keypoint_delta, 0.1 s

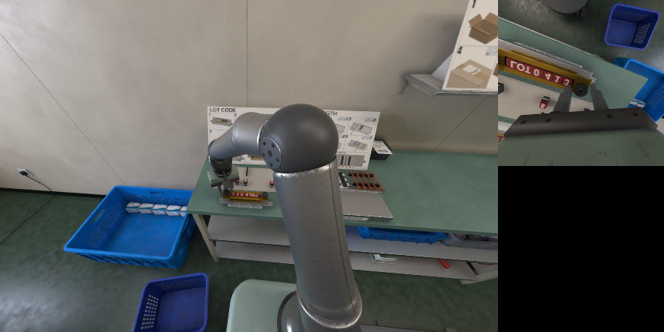R -97 572 428, 0 100 0, -93 0 -36, 36. Camera 652, 0 70 71, 100 0 0

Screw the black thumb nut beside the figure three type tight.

R500500500484500523516500477
